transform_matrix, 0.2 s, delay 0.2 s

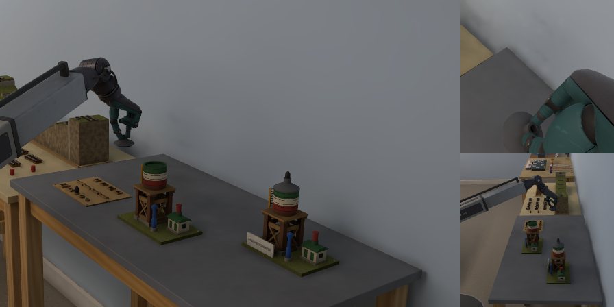R 837 285 130, 0 1 -100, 100 -2 0, 0, tips 15 38 122, 16 63 122, 7 33 70, -8 29 64, -17 31 57. Base. Camera -386 -1318 678, 69 66 -28, 70 -71 5
matrix: 0.017 1.000 -0.003 0.837 1.000 -0.017 0.008 0.285 0.008 -0.003 -1.000 0.130; gripper: 0.000; thumb: 0.015 0.038 0.122; index: 0.016 0.063 0.122; middle: 0.007 0.033 0.070; ring: -0.008 0.029 0.064; little: -0.017 0.031 0.057
base: 0.000 0.000 0.000

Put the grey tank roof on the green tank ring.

matrix: 0.041 0.999 -0.006 0.796 0.999 -0.041 0.004 0.201 0.003 -0.006 -1.000 0.169; thumb: 0.017 0.052 0.116; index: 0.018 0.049 0.118; middle: 0.007 0.033 0.071; little: -0.016 0.031 0.057
